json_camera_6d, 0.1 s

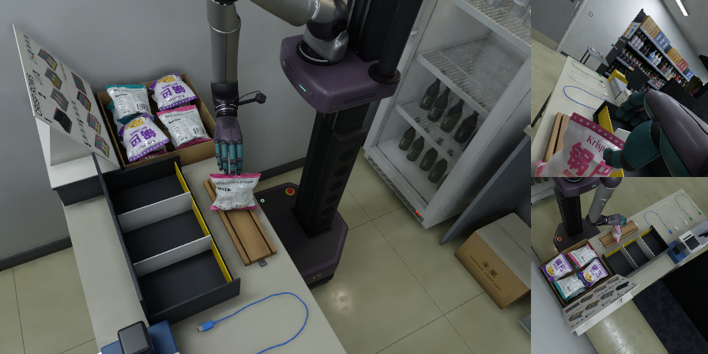R -84 -32 1141, 0 92 39, 16 39 -91, 55, tips 15 13 124, 21 82 125, 4 84 125, -13 82 122, -27 84 110. Base. Camera 1896, 8 -63 -77
{"arm": {"position": [-0.084, -0.032, 1.141], "rotation": [0.988, -0.063, 0.144, 0.157, 0.390, -0.908], "gripper": 0.055, "thumb": [0.015, 0.013, 0.124], "index": [0.021, 0.082, 0.125], "middle": [0.004, 0.084, 0.125], "ring": [-0.013, 0.082, 0.122], "little": [-0.027, 0.084, 0.110]}, "base": [0.000, 0.000, 0.000]}

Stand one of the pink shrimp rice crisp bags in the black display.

{"arm": {"position": [-0.084, -0.003, 1.169], "rotation": [0.989, -0.051, 0.137, 0.146, 0.394, -0.907], "gripper": 0.048, "thumb": [0.015, 0.017, 0.124], "index": [0.021, 0.077, 0.125], "middle": [0.004, 0.079, 0.125], "ring": [-0.013, 0.077, 0.122], "little": [-0.027, 0.081, 0.110]}, "base": [0.000, 0.000, 0.000]}
